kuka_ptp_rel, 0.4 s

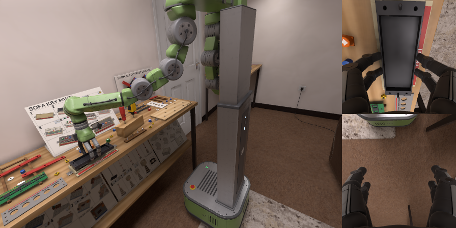R joints 101 -22 20 66 160 77 57, 68 -424 624, -1 0 -100, 100 -1 -1, 126, tips 18 -74 147, 18 74 147, -18 74 147, -18 -74 147. L joints 55 25 29 38 141 112 88, 408 647 854, -7 4 -100, -100 1 7, 64, tips 18 40 143, 18 -40 144, -18 -40 144, -18 40 143. Torso joints 774. Base. Camera -317 863 1330, 58 -69 -43, -79 -61 -9

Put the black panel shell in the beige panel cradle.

R: PTP_REL {A1 0.01, A2 0.05, A3 -0.02, A4 -0.06, A5 0.00, A6 0.00, A7 -0.01}
L: PTP_REL {A1 -0.03, A2 0.09, A3 -0.46, A4 -0.19, A5 0.65, A6 -0.23, A7 -0.39}
L: GRIP(49.2)
